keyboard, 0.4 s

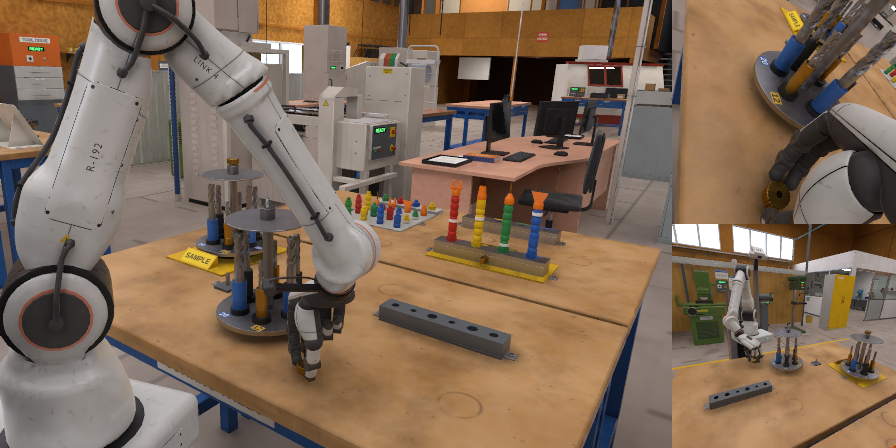R -38 515 871, -1 100 0, -29 0 96, 32, tips 22 39 177, 34 91 178, 9 92 178, -14 57 94, -30 55 84. Base. Camera 539, 1 28 96, 100 -3 0

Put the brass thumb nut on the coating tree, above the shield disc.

> f2 x19 thumb 0 1 0 index 0 -4 0 middle 0 -3 0
